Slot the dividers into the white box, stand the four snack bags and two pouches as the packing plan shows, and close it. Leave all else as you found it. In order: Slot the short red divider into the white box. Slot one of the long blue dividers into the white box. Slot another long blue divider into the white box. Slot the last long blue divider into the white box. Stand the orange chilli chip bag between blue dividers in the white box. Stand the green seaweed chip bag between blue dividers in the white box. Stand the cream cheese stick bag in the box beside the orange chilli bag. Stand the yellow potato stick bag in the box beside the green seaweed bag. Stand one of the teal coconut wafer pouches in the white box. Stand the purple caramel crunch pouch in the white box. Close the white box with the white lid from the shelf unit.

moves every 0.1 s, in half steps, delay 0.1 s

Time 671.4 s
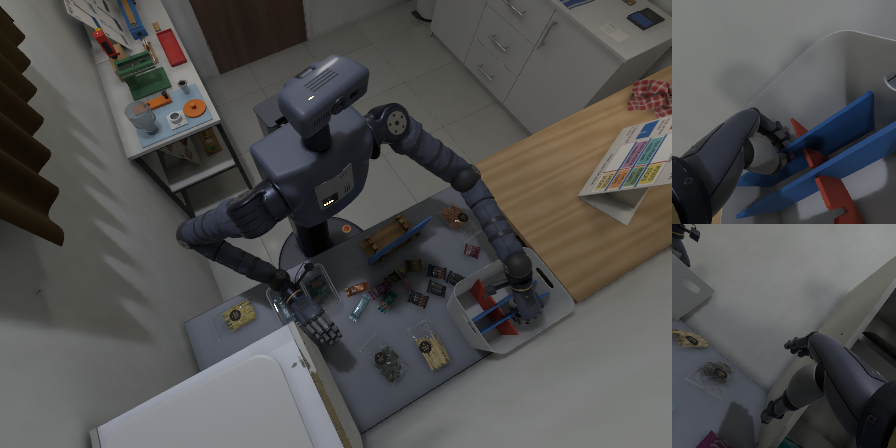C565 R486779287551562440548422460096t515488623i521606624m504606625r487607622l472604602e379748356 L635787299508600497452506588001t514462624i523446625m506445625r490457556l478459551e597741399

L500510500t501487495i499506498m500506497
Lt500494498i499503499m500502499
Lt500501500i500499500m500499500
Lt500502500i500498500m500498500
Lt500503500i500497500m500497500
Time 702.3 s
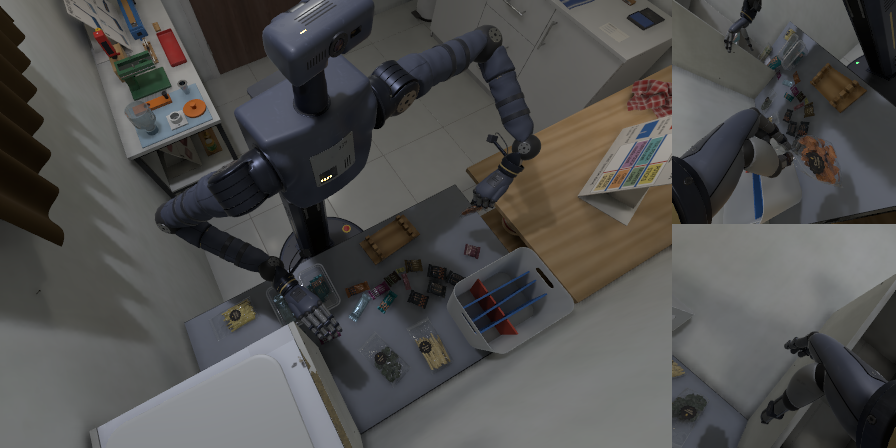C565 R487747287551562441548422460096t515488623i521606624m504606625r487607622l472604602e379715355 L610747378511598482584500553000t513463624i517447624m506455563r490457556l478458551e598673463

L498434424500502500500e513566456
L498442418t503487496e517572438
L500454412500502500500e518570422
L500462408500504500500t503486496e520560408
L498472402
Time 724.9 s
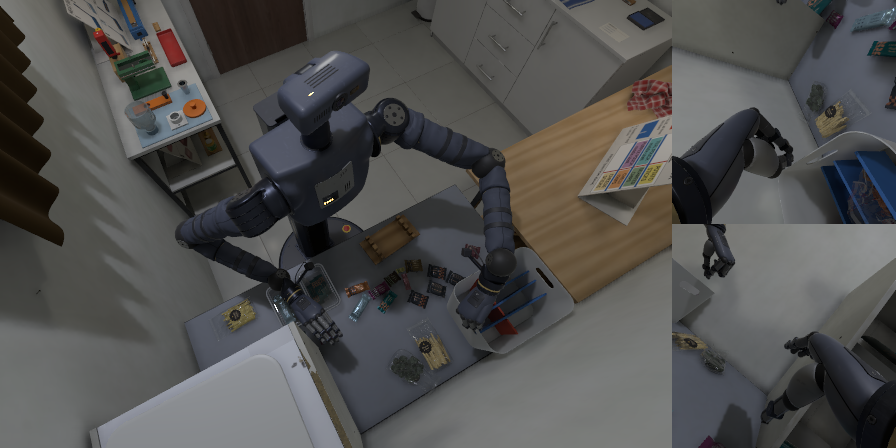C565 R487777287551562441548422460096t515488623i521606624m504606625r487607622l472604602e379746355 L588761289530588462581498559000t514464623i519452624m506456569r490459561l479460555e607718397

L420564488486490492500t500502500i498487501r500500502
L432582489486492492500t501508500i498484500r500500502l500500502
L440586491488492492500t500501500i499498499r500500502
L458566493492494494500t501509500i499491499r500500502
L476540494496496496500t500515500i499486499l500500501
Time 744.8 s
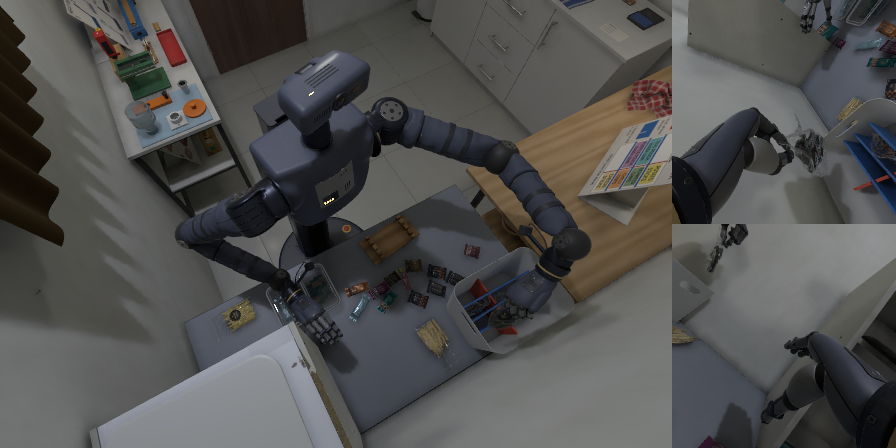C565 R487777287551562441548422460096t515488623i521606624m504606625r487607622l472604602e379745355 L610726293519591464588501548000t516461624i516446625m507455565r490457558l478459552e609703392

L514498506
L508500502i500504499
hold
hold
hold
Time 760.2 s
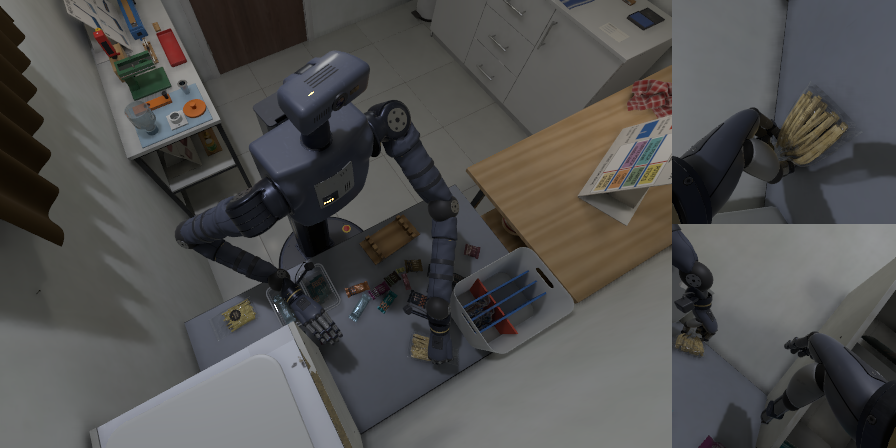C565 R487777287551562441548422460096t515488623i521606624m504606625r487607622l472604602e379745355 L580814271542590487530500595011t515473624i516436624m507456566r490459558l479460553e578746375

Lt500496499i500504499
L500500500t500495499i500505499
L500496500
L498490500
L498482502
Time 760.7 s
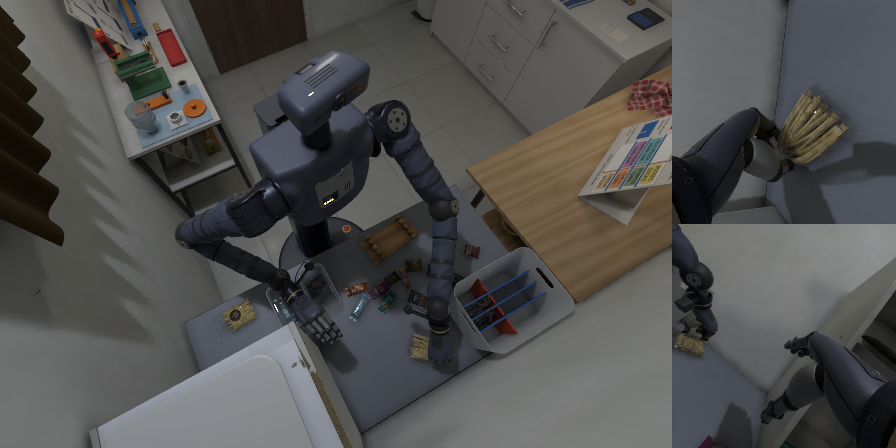C565 R487777287551562441548422460096t515488623i521606624m504606625r487607622l472604602e379745355 L579813271541590487530500595007t515470623i516440624m507456565r490458558l479459553e578746376

L494474502t501496499i501504499
L490464502
L486456504i501504499
L482450506t500497500i500504499l500499499
L476444508t500497500i500504499m500500499r500500499
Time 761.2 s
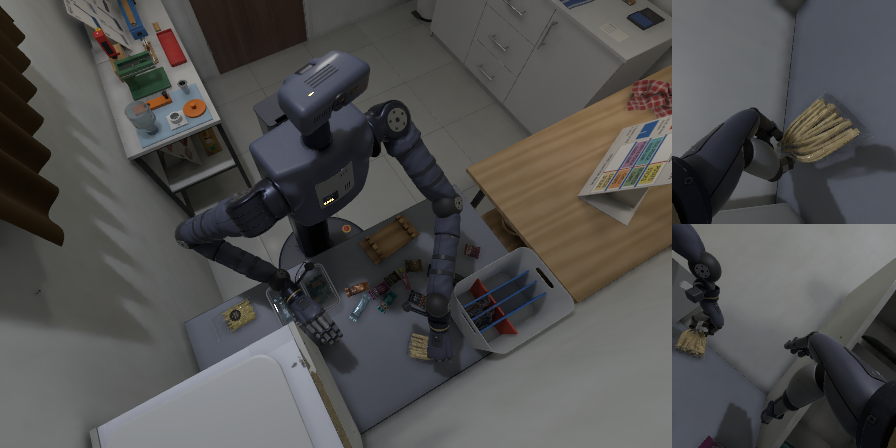C565 R487777287551562441548422460096t515488623i521606624m504606625r487607622l472604602e379745355 L576803272542590487530500595004t516468623i516442624m507455565r490458558l478459552e582744378

L470438509t500496499i500504499
L468434511502502500500t500495499i501505499
L468432511502504500500t500495499i501505499m500499499r500499499l500500499e520478500
L470426511502506502500t500494498i501506498
L474422513502510502500t500493498i501507498
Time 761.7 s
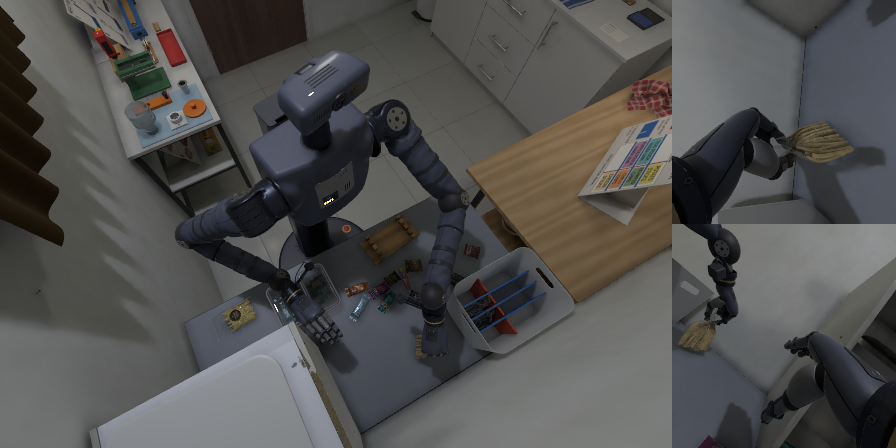C565 R487777287551562441548422460096t515488623i521606624m504606625r487607622l472604602e379745355 L568785275541590486532500595000t516465623i517445624m507455563r490457556l478458551e586740378

L484416514502514502500t500492498i501508498
L492412516504516504500t501492498i501508498
L502406518504520504500i501508497
L510404520504524504500t501491497i502509496
L518404524504524506500
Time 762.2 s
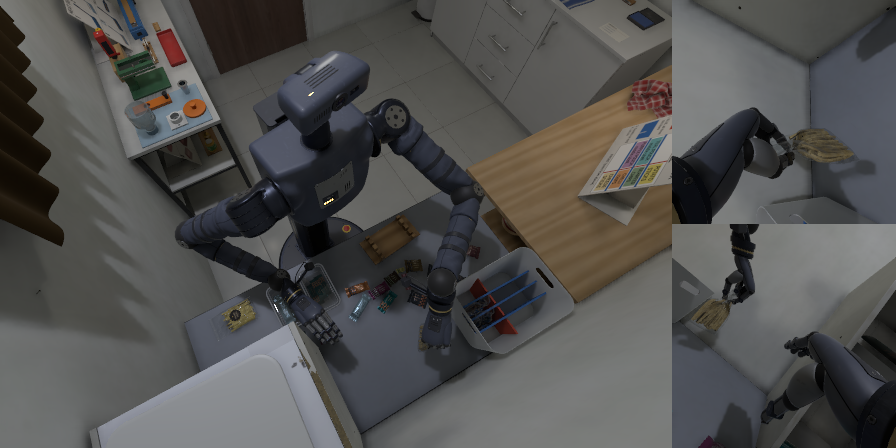C565 R487777287551562441548422460096t515488623i521606624m504606625r487607622l472604602e379745355 L567761279536591482548499588000t517463623i517446624m507455563r490457556l478458551e595729380

L525404528504526506500
L533408531504528506500
L539416535504528506500
L547428541506526506500
L553438547506526506500
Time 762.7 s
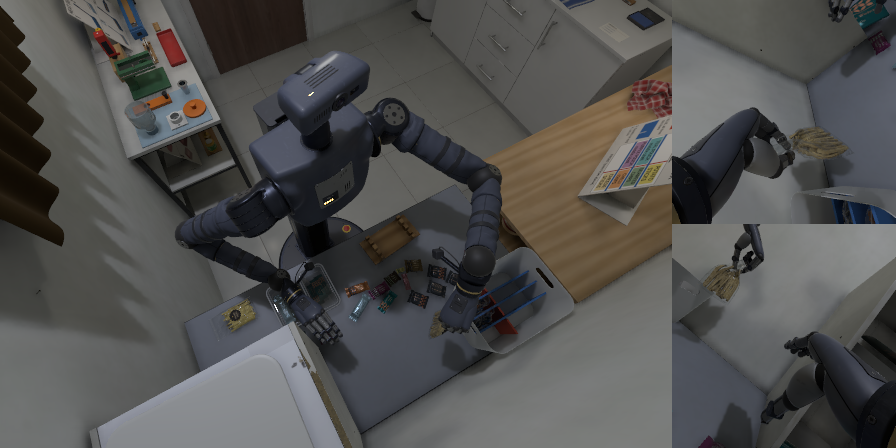C565 R487777287551562441548422460096t515488623i521606624m504606625r487607622l472604602e379745355 L574740287528593477566499575000t518463623i517446624m507455563r490457556l478458551e602719384

L561448555504526506500
L567460561504524506500
L569470563504524504500
L567478563504522504500e517482548
L563484557504520504500e513486542
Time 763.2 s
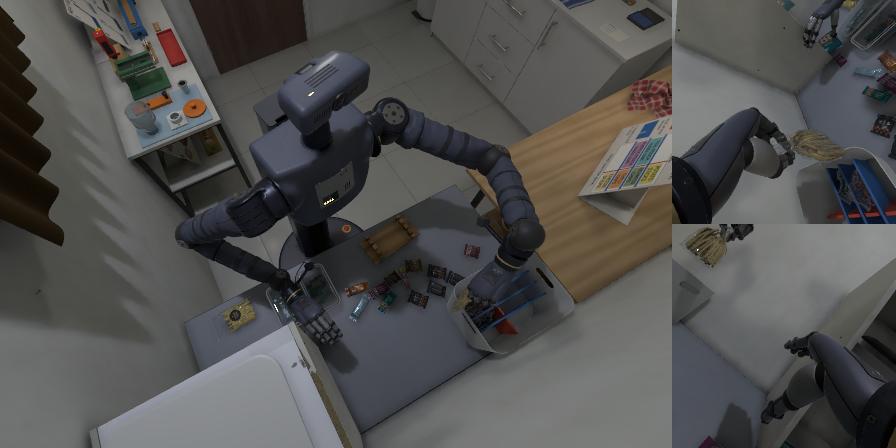C565 R487777287551562441548422460096t515488623i521606624m504606625r487607622l472604602e379745355 L590728302518595475582499557000t518463623i517446624m507455563r490457556l478458551e608713396

L557488551504516504500e511486536
L545494541504514502500e506492524
L533494531502510502500
L520498520502506502500
L512498512502504500500
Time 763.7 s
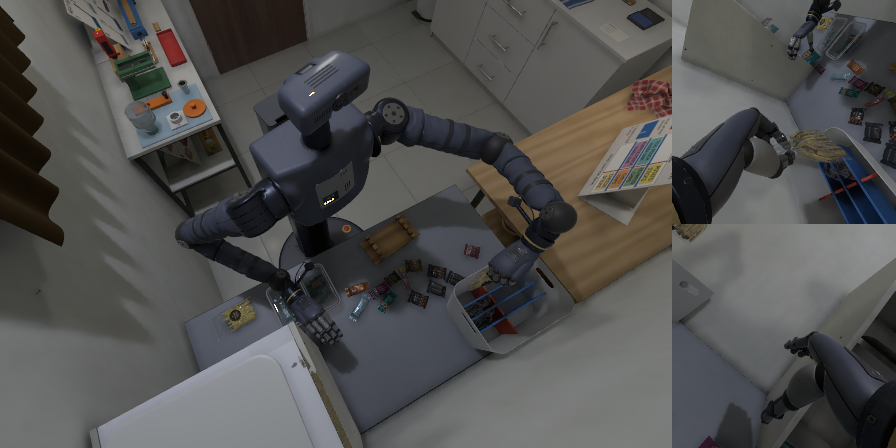C565 R487777287551562441548422460096t515488623i521606624m504606625r487607622l472604602e379746355 L602726314512596475589501546000t518463623i517446624m507455563r490457556l478458551e611710405

L506500506
L502498502
hold
hold
hold
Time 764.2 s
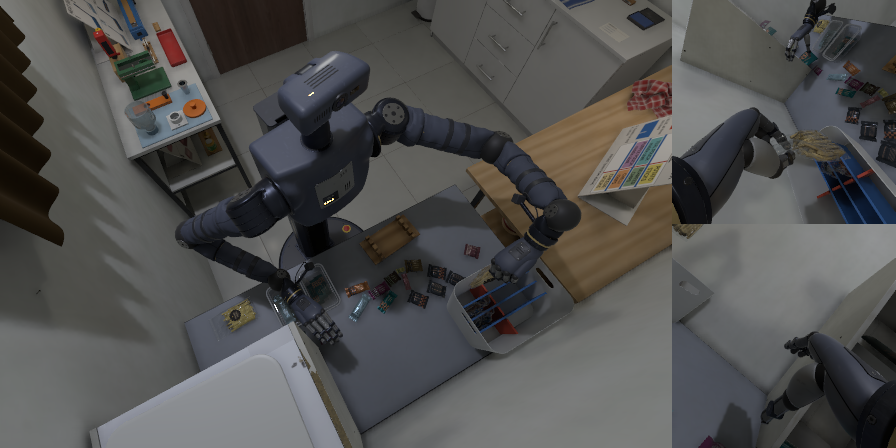C565 R487777287551562441548422460096t515488623i521606624m504606625r487607622l472604602e379746355 L603726315512596475589500545000t518463623i517446624m507455563r490457556l478458551e611710406

hold
hold
hold
hold
L500500500
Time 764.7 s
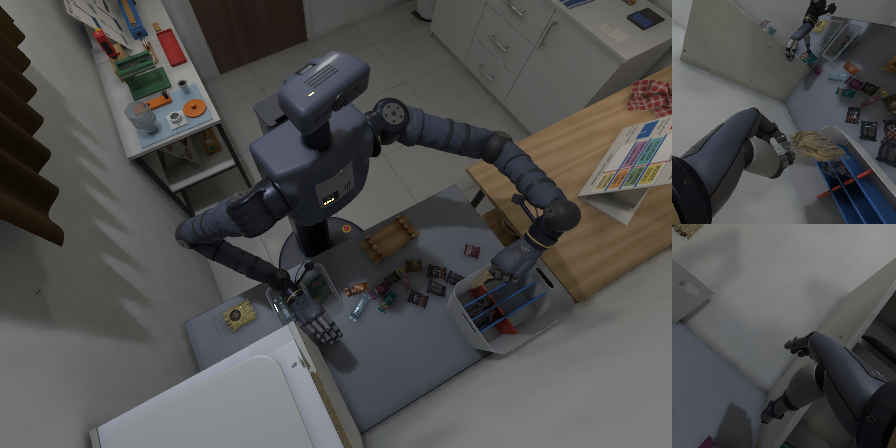C565 R487777287551562441548422460096t515488623i521606624m504606625r487607622l472604602e379746355 L603726315513596476589500545000t518463623i517446624m507455563r490457556l478458551e611710406

hold
hold
hold
hold
hold
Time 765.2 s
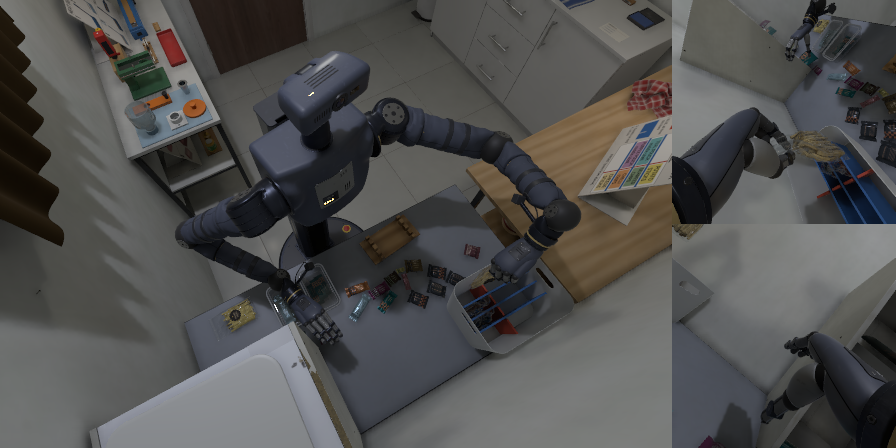C565 R487777287551562441548422460096t515488623i521606624m504606625r487607622l472604602e379746355 L603726315513596475589500545000t518463623i517446624m507455563r490457556l478458551e611710406

hold
hold
Li501509497
hold
hold
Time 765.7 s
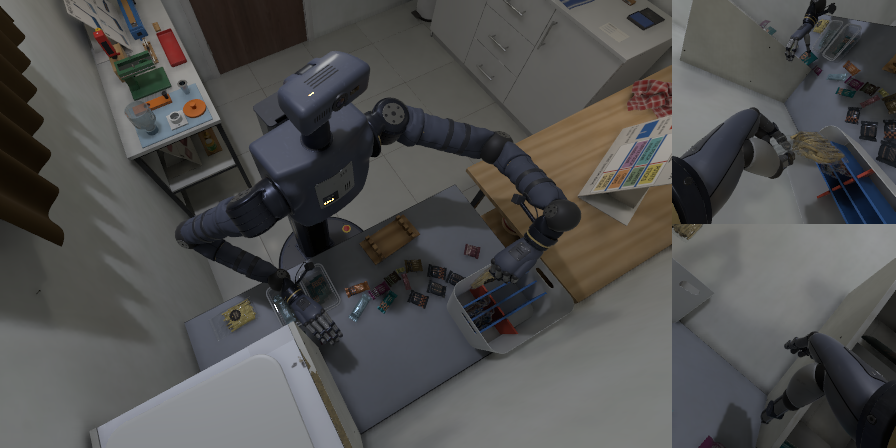C565 R487777287551562441548422460096t515488623i521606624m504606625r487607622l472604602e379746355 L603726315513596475589500545000t517463623i517447624m507455563r490457556l478458551e611710406

Lt499490497
Li501510496
hold
hold
hold
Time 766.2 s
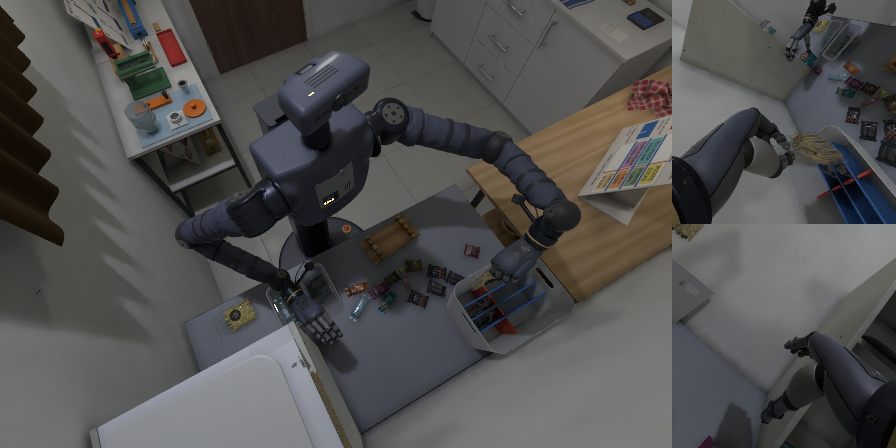C565 R487777287551562441548422460096t515488623i521606624m504606625r487607622l472604602e379746355 L603726315513596476589500545000t516463623i517446624m507455563r490457556l478458551e611710406

hold
hold
hold
hold
hold
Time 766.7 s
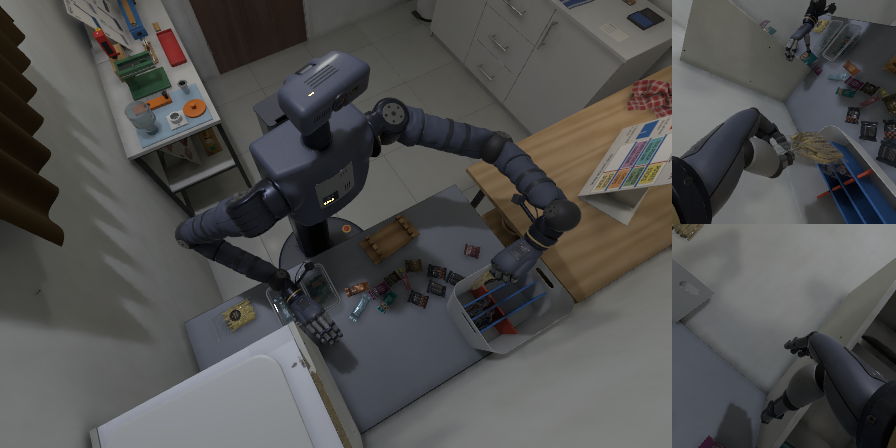C565 R487777287551562441548422460096t515488623i521606624m504606625r487607622l472604602e379746355 L603726315513596475589500545000t516463623i517446624m507455563r490457556l478458551e611710406

hold
hold
hold
hold
hold
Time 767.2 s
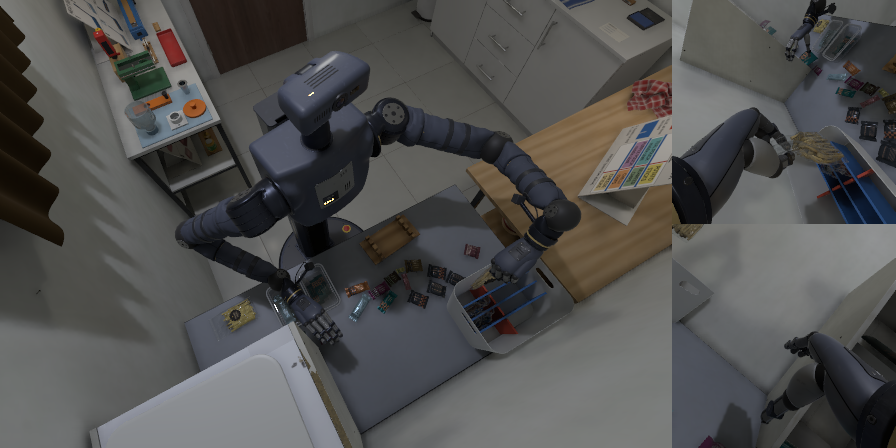C565 R487777287551562441548422460096t515488623i521606624m504606625r487607622l472604602e379746355 L603726315513596475589500545000t516463623i517447624m507455563r490457556l478458551e611710406

hold
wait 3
Lt500489496
hold
hold
hold
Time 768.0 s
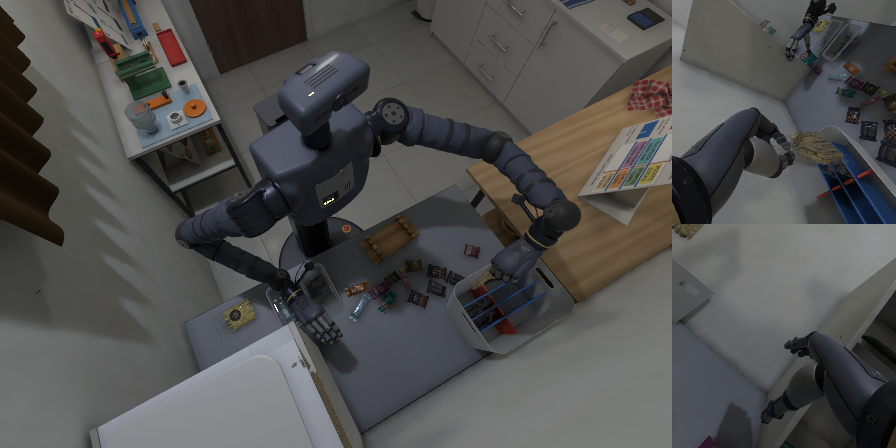C565 R487777287551562441548422460096t515488623i521606624m504606625r487607622l472604602e379746355 L603726315513596475589500545000t516464623i517447624m507455563r490457556l478458551e611710406

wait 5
L500514496500504500500
L502532494500506500500
L504550490500510498500
L506564486500512498500
L506578484500514498500
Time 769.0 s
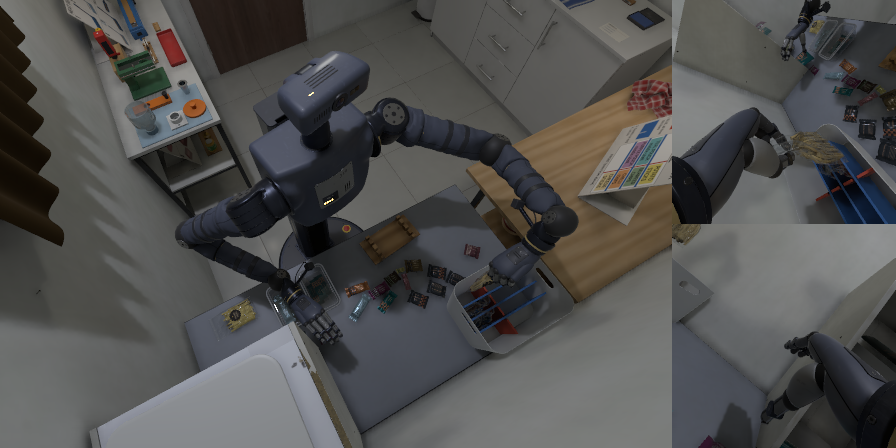C565 R487777287551562441548422460096t515488623i521606624m504606625r487607622l472604602e379746355 L604732314512596475591499541000t516464623i517447624m507455563r490457556l478458551e610712405

L506584484500516498500
L504578488500514498500
L502568492500510498500
L502554496e494514498
L500542498498502498500
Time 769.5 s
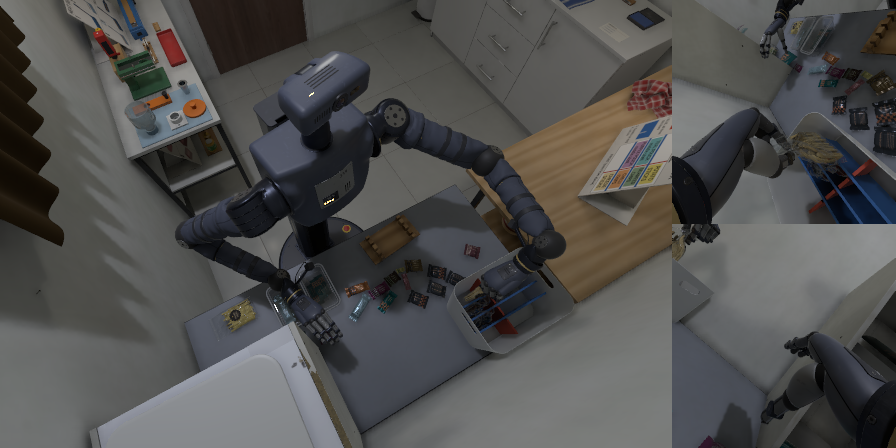C565 R487777287551562441548422460096t515488623i521606624m504606625r487607622l472604602e379745355 L605754310510596474596498529000t517463623i517447624m507455563r490457556l478458551e607721401

L498536502
L496532502
L498530502502500500500
L498534504
L496536506502500502500
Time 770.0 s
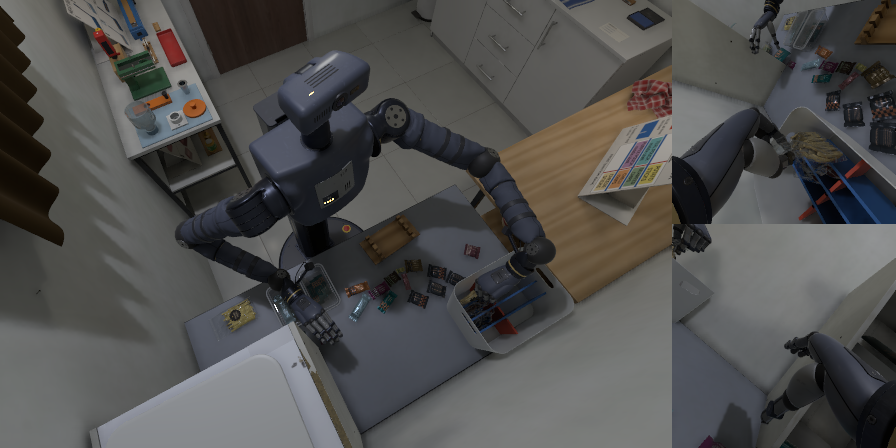C565 R487777287551562441548422460096t515488623i521606624m504606625r487607622l472604602e379745355 L604764310510596474596497529000t516463623i517447624m507455563r490457556l478458551e605724402

L496536508504500502500
L496538510506500504500
L496540510506500504500
L496544512506500502500
L496544512506500502500
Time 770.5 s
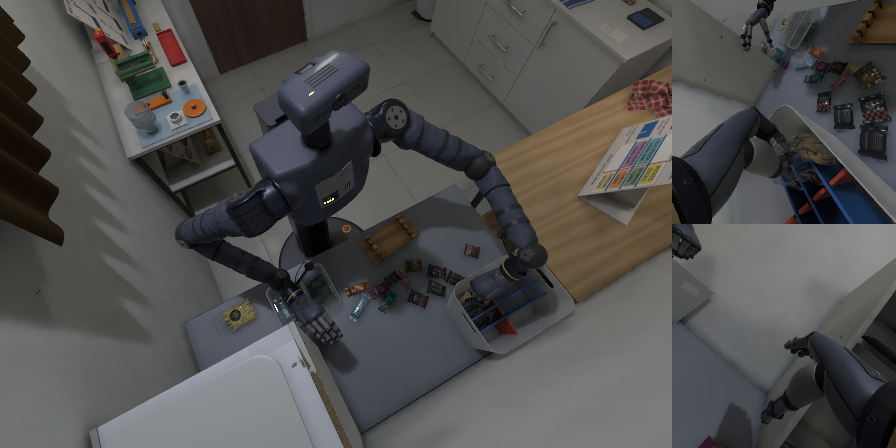C565 R487777287551562441548422460096t515488623i521606624m504606625r487607622l472604602e379745355 L603773312508597477596499529000t516463623i517447624m507455563r490457556l478458551e604727402

L498536510506500502500
L498530508504500502500
L498522506502500502500
L498516504502500502500
Lt499497499i500501499m500500502r500501502l501500501
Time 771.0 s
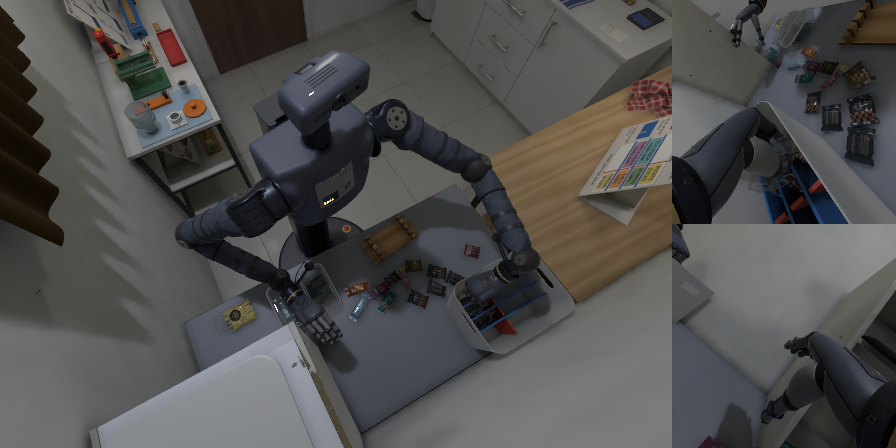C565 R487777287551562441548422460096t515488623i521606624m504606625r487607622l472604602e379745355 L603783315506598482596500529000t516463623i517447624m507455563r490457556l478458551e602731402

Lt499512501i499485502m500502506r500504504l501501503
Lt499522501i499475501m500501507r500502508l501503506
Lt499523501i498475501m500501504r500501507l501502507
Li499486500m499500502r500500505
Lm499500505
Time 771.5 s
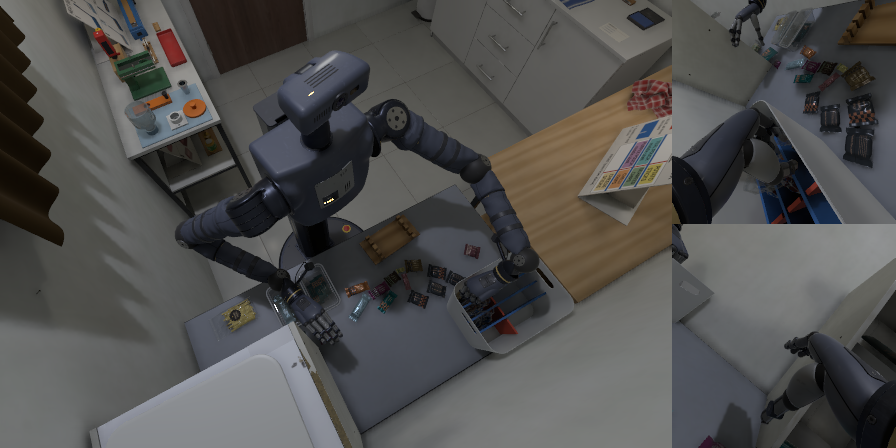C565 R487777287551562441548422460096t515488623i521606624m504606625r487607622l472604602e379745355 L603784315506598482596500529029t515483624i515422625m507456569r490460564l479461558e602731402

Lr500500501l500500501
Lr500500501
Lm500500501
hold
hold
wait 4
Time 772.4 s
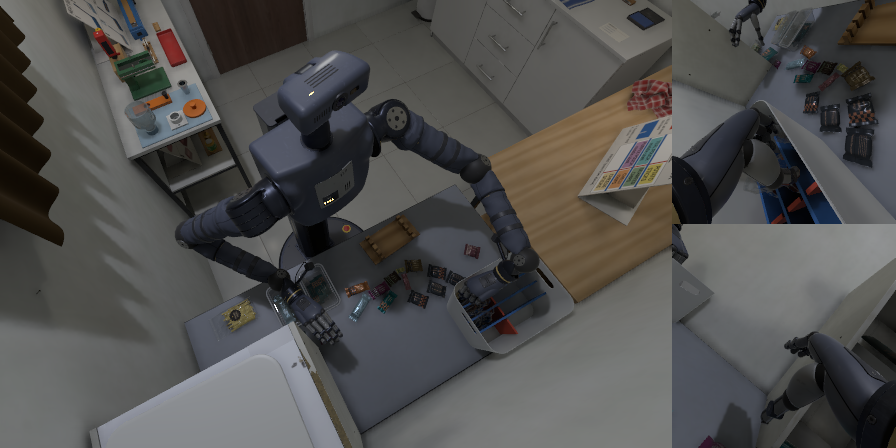C565 R487777287551562441548422460096t515488623i521606624m504606625r487607622l472604602e379745355 L603783315506598482596500529034t515487624i515420625m506456574r490460566l479461559e602731402

hold
hold
hold
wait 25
R496500506 L500472500t500501500i500499500
R490500512 L500442500t500502500i500497500e516474506
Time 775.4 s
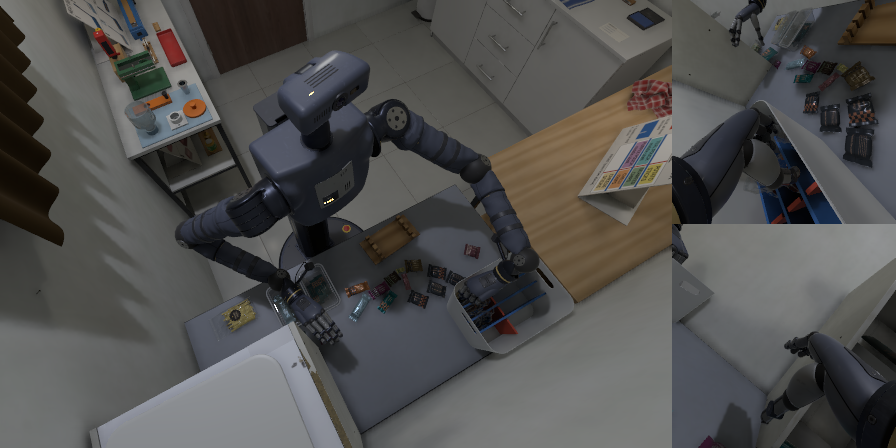C565 R487777287551562441548422460096t515488623i521606624m504606625r487607622l472604602e379745355 L603782315506598482596500529034t515487624i515420625m506456574r490460566l479461559e602730402

R486500518 L500418500
R484500520 L498410502t500503500i500496500
R482500520 L492410504500502500500
R484500520 L484418508t500504500i500497500
R484500520 L472434519500504500500t500505500i500496500
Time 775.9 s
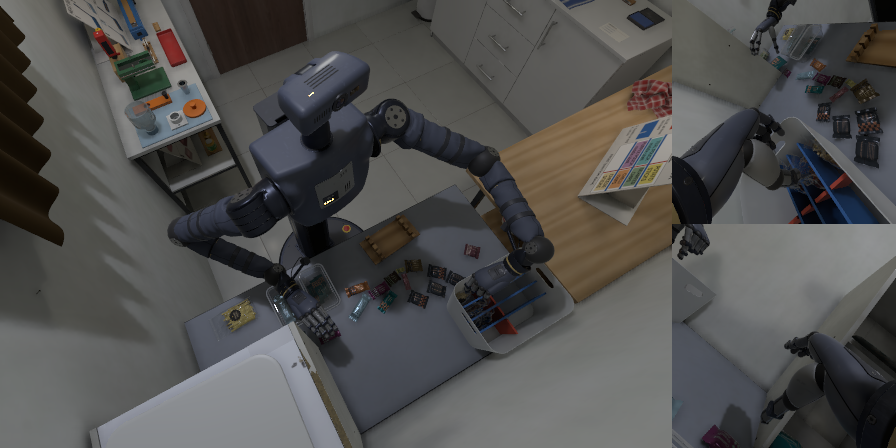C565 R483777292551562441548422460096t515488623i521606624m504606625r487607622l472604602e376741355 L602761316506598482596499528039t514490624i515415625m506456574r490460566l479461559e606723403

R484498520 L459450527500508502500
R488500516 L441468537500512502500t500507500i500493500
R494500508 L427482544502512500500t500503500i500497500e505496536
L421490550502512500500t500509500i500491500
R498500500 L419492550500514502500t500504500i500497500
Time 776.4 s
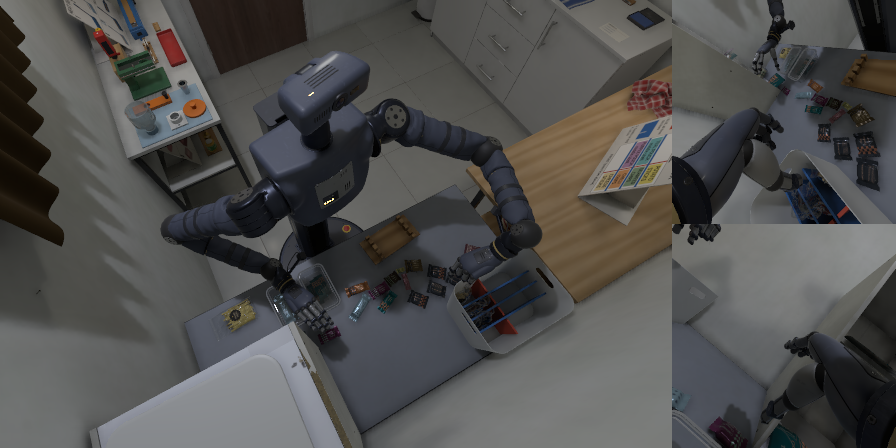C565 R480777295551562441548422460096t515488623i521606624m504606625r487607622l472604602e373736355 L585751326505598482598499519052t514499624i515407626m506456574r490460566l479461559e608720412

L419494550500516502500t501510500i501490499
R500500500 L423494550500514500500t501504500i501497500
L441496537500510500500t500507499i500493499
L464498521502506502500
L486500508i500497499
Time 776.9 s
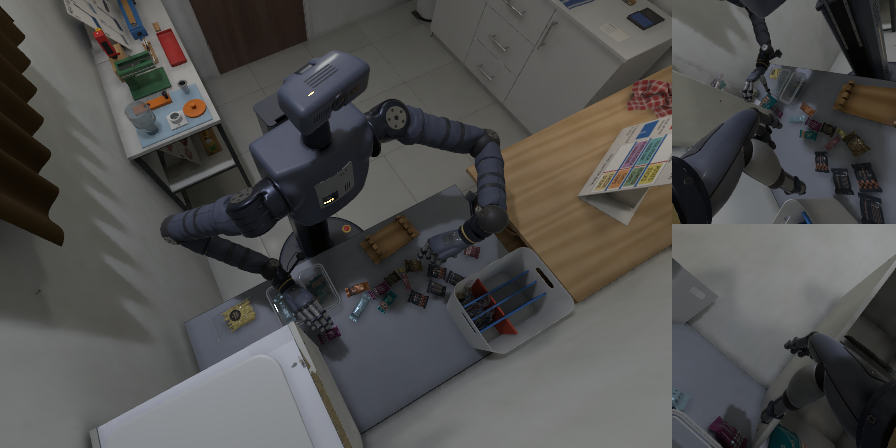C565 R480777296551562441548422460096t515488623i521606624m504606625r487607622l472604602e373736355 L568749336503598481600499509066t515508624i515398625m506456574r490460566l479461559e608721418

L496500502
hold
hold
hold
hold
hold
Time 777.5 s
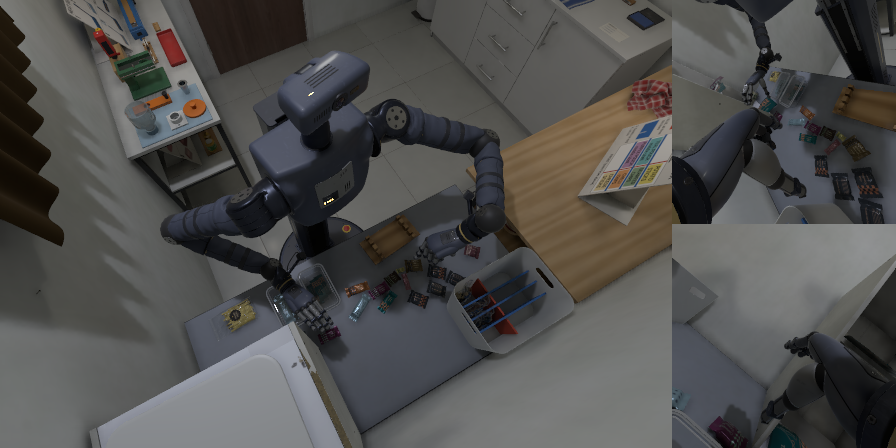C565 R480777295551562441548422460096t515488623i521606624m504606625r487607622l472604602e373736355 L567749337502598482600500508067t515510623i515400625m506456574r490460566l479461559e608722418

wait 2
L500500500 B499500497
B498500490
B496500481
B494500473
B492500467
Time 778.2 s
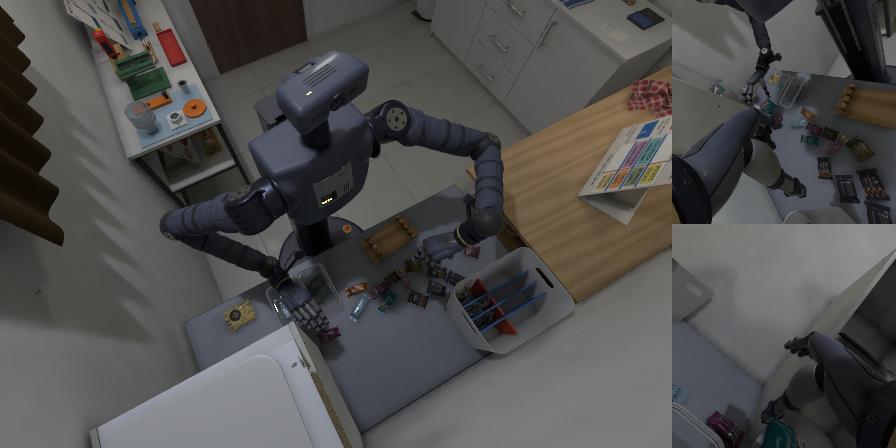C565 R474777297548562438546422457096t515488623i521606624m504606625r487607622l472604602e370736362 L563749334501598482600500503067t515510623i515400625m506456574r490460566l479461559e608722412

R498500502 L498500500 B491500460
R498500502 B489500452
B487501446
L498498500 B486501440
B485501435
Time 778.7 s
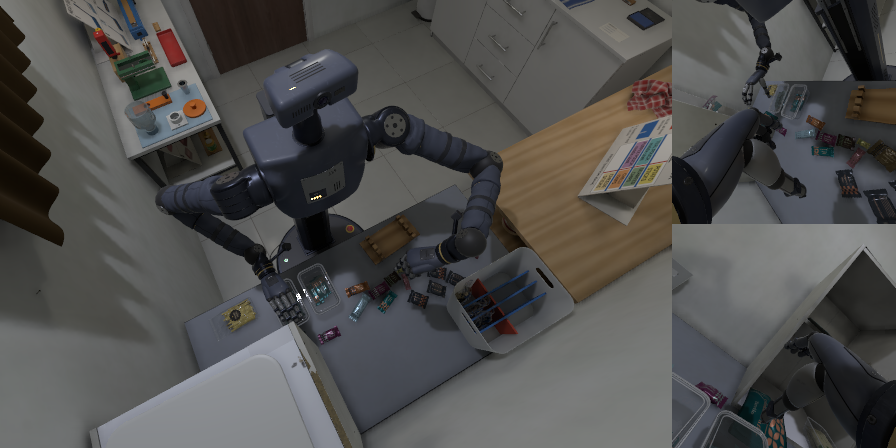C565 R455777303538562431538422451096t515488623i521606624m504606625r487607622l472604602e363736380 L549749325498598482599500487067t515510623i515400625m506456574r490460566l479461559e606722398

B484501431
R498500500 L500500500 B483501426
B482501422
B481501419
B481502418
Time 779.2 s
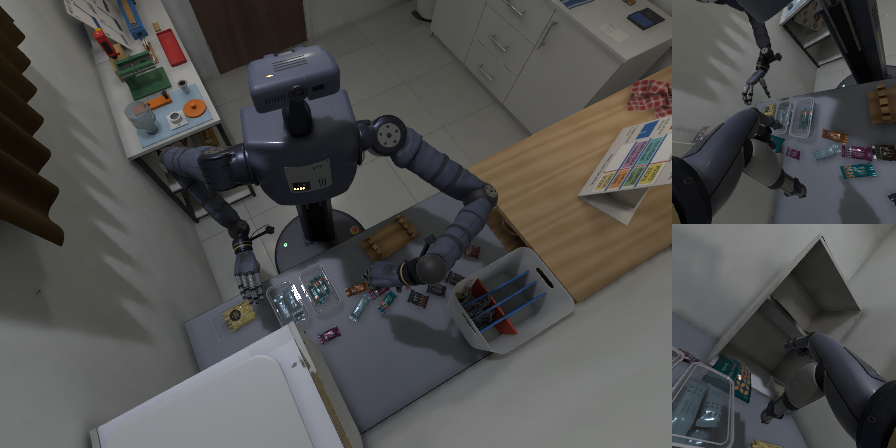C565 R426777319518562424524422442096t515488623i521606624m504606625r487607622l472604602e358736418 L523749315493598483592500461067t515510623i515400625m506456574r490460566l479461559e598722371

B480502416
L500500500 B480502416
B480502416
B481502417
B481502419
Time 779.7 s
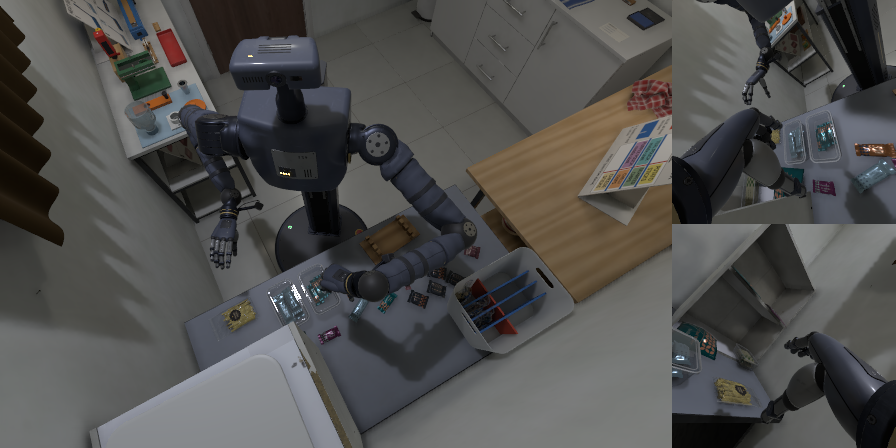C565 R397777351491562422502422438096t515488623i521606624m504606625r487607622l472604602e369736471 L487749315488598486573500432067t515510623i515400625m506456574r490460566l479461559e574722339

B482502421
B482502424
B483501428
B484501432
B485501436
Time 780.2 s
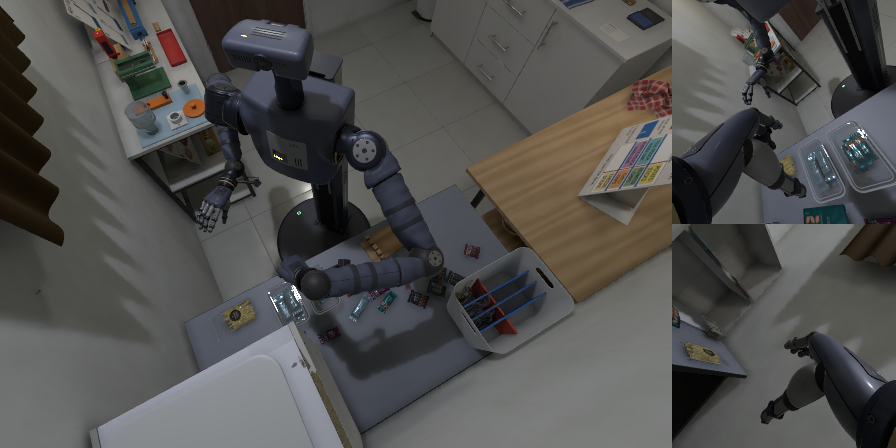C565 R384777380471562427487422439096t515488623i521606624m504606625r487607622l472604602e385736500 L462749322485598490553499416067t515510623i515400625m506456574r490460566l479461559e554722324

B486501441
B488501447
B490501454
R502500498 B491501461
L502500498 B493501468
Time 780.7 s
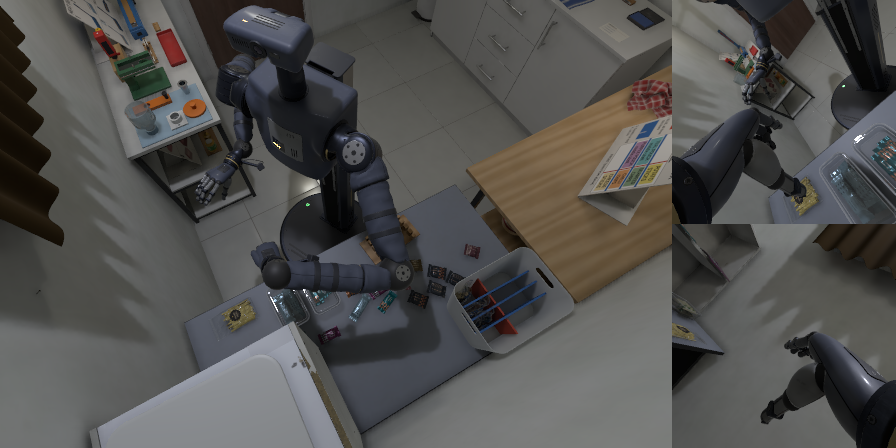C565 R379777406456562435474422443096t515488623i521606624m504606625r487607622l472604602e408736525 L442749333483598493534499406067t515510623i515400625m506456574r490460566l479461559e531722314

B495501475
R500498498 B496501483
B498501491
R500500498 L502500500
hold
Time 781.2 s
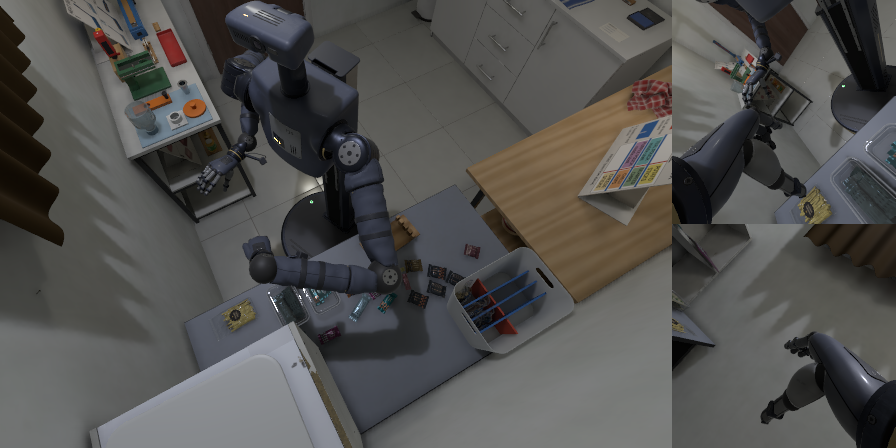C565 R379777412453562437471422445096t515488623i521606624m504606625r487607622l472604602e414736530 L438749336483598494529499404067t515510623i515400625m506456574r490460566l479461559e525722313

hold
hold
L500500500
hold
hold
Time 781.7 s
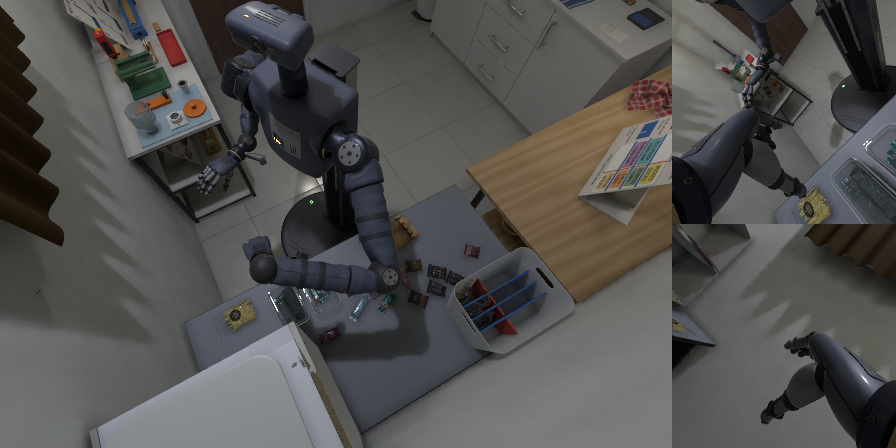C565 R379777412453562437471422445096t515488623i521606624m504606625r487607622l472604602e414736530 L438749336483598494529500404067t515510623i515400625m506456574r490460566l479461559e526722313

B500500500
hold
hold
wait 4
L478508480498498502500
L453520461498494506500
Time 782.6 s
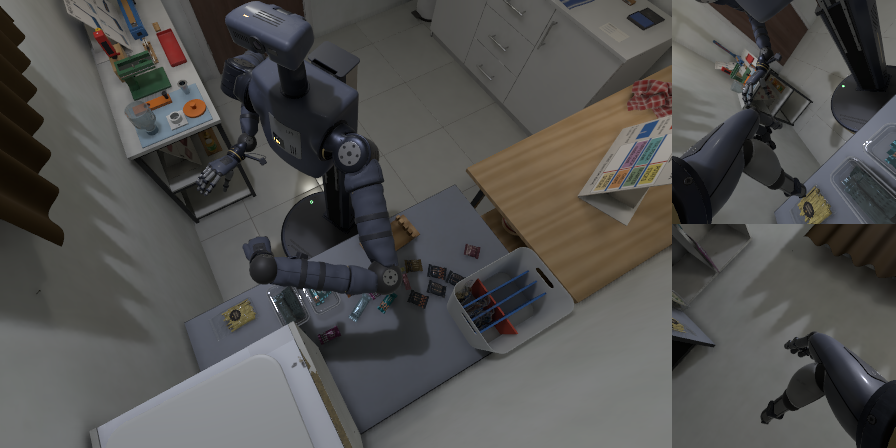C565 R379777412453562437471422445096t515488623i521606624m504606625r487607622l472604602e414736530 L438749335482598494529499404067t515510623i515400625m506456574r490460566l479461559e525722313

L435530445498492508500
L427534439496492508500
L425538438496490508500
L427542437496490510500
L429548437494490510500
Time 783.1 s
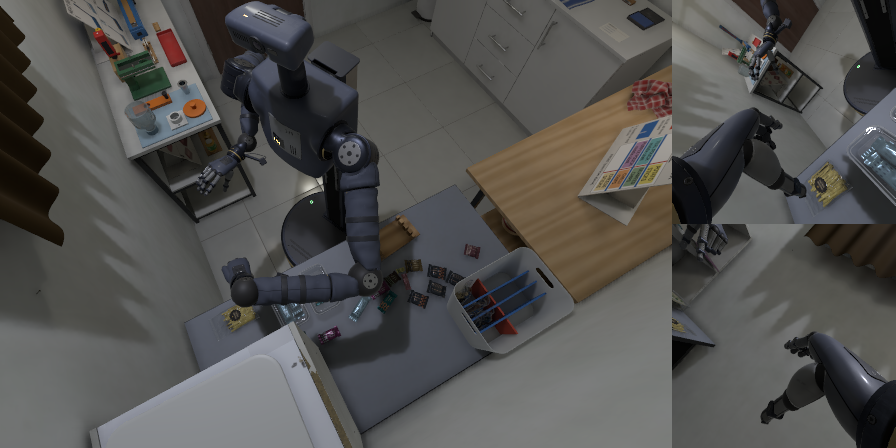C565 R379777412453562437471422445096t515488623i521606624m504606625r487607622l472604602e414736530 L419758320477597491536500407067t515510623i515400625m506456574r490460566l479461559e513726313

L429552439494492510500i500496499
L431558441494492510500
L433562443496492508500t501501500e440510513
L435564445496490508500e436506513
L439562449494492508500t500501500
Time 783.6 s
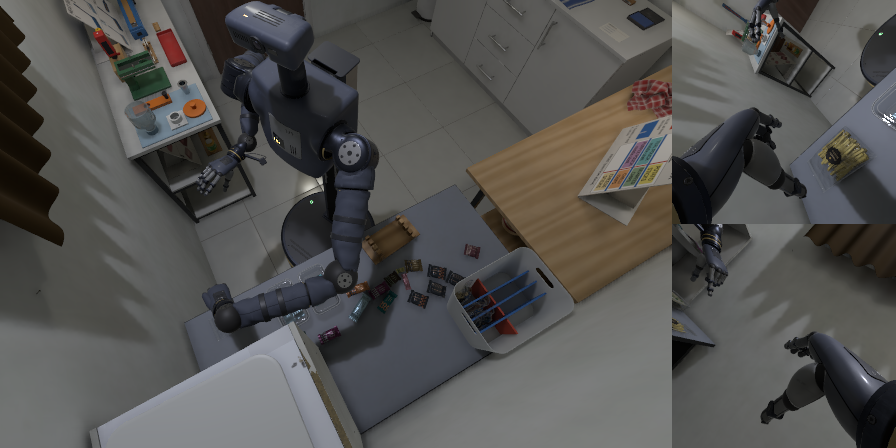C565 R379777412453562437471422445096t515488623i521606624m504606625r487607622l472604602e414736530 L401773304470594486543500410070t515511623i515396624m506456574r490460566l479461559e497730316

L455548463496494506500
L474528477498496504500
L488512488
hold
hold
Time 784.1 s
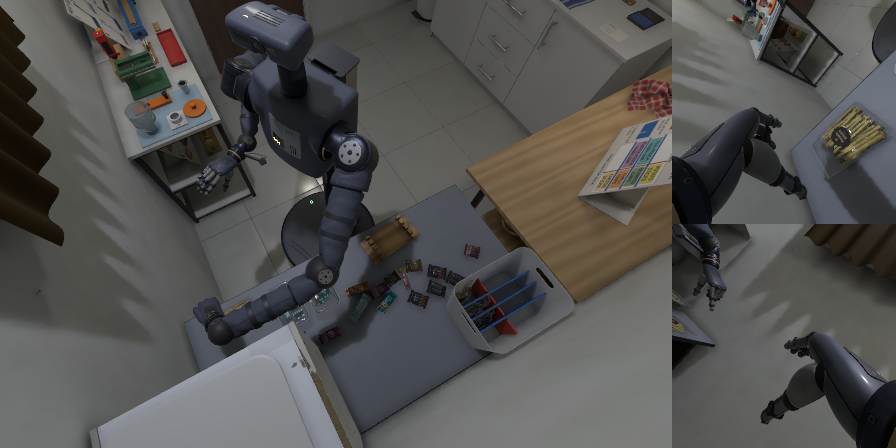C565 R379777412453562437471422445096t515488623i521606624m504606625r487607622l472604602e414736530 L392782297467593483547501412070t515512623i515396624m506456574r490460566l479461559e484731319

hold
hold
L502504500
L500524500
L500548500500498500500
L498568502500498498500
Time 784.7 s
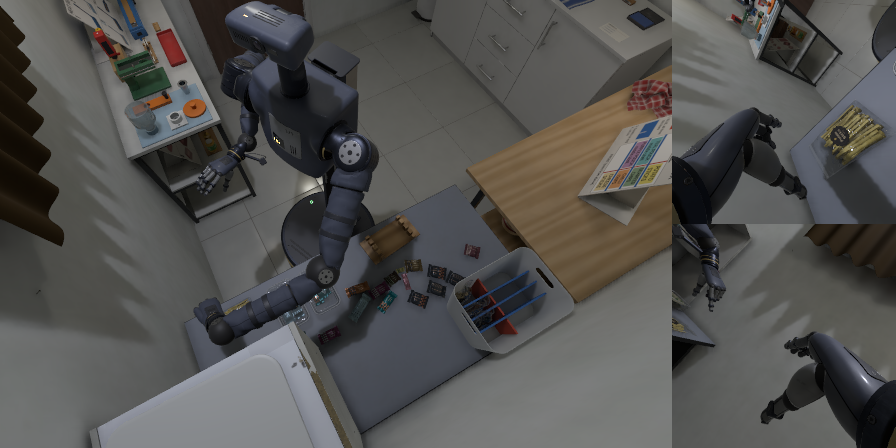C565 R379777412453562437471422445096t515488623i521606624m504606625r487607622l472604602e414736530 L392784297467593483547500412070t515512623i515396624m506456574r490460566l479461559e484731320

L498578500502498498500
L500578500502498498500
L500572500500498498500
L500560500500498498500
L500546500500498498500
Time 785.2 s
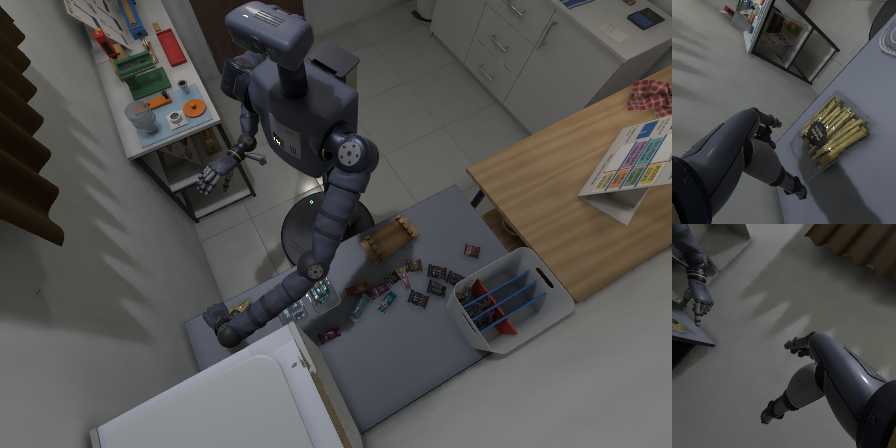C565 R379777412453562437471422445096t515488623i521606624m504606625r487607622l472604602e414736530 L392804297469594484548501413070t515512623i515396624m506456574r490460566l479461559e476736326

L498536500
L498526500
L500518500
L502510500
hold
